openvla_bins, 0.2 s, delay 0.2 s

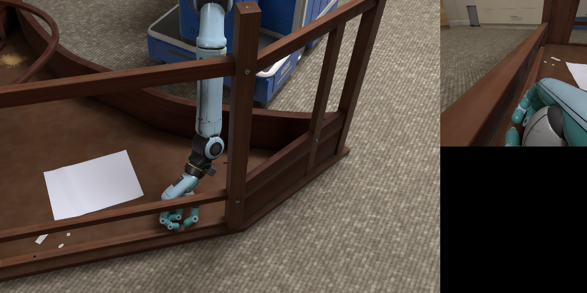R -114 243 1489, 15 96 23, -95 20 -23, 3, tips 21 40 128, 22 71 130, 7 52 88, -12 48 77, -26 46 70. Camera 1287, 2 -69 -72

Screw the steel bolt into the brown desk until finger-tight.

128 128 128 129 106 106 6 128 128 128 128 128 128 128 128 128 128 128 128 128 128 128
